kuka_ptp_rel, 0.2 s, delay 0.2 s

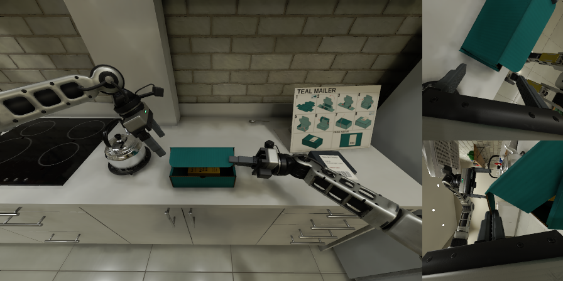R joints 27 47 -47 98 -32 49 -24, 416 -67 983, 8 100 3, 29 0 -96, 2. L joints 88 51 -83 99 -76 79 -25, 461 163 1021, 0 -37 -93, -95 -29 12, 100. Torso joints 443. Base. Head 0 41. Camera 124 0 1324, 75 0 -66, 0 -100 0

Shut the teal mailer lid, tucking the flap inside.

R: PTP_REL {A1 -1.39, A2 -3.28, A3 2.73, A4 -3.80, A5 -2.37, A6 4.09, A7 -13.22}
R: GRIP(0.0)
L: PTP_REL {A1 0.27, A2 -7.41, A3 -0.12, A4 -2.77, A5 -0.40, A6 0.86, A7 0.53}
